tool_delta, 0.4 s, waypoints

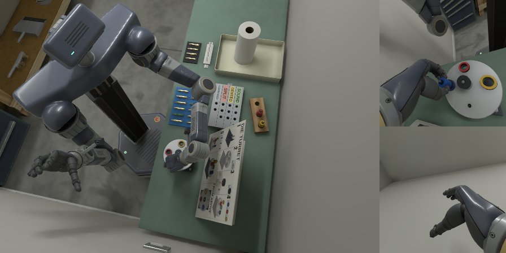R -385 654 93, 45 -50 -74, -40 -85 34, 96, tips 15 -12 123, 21 106 124, 4 106 125, -13 107 122, -28 104 102. L -136 1161 233, 1 100 0, 98 -1 20, 18, tips 17 -31 124, 23 -64 124, 6 -65 124, -10 -40 58, -21 -40 53. Base. Camera 1271, -6 94 34, 100 6 0

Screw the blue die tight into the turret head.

R499500500t500500500r500500500 L498497500501500566485t498490497i499504499m500505498r499499499l500500500 B500500500
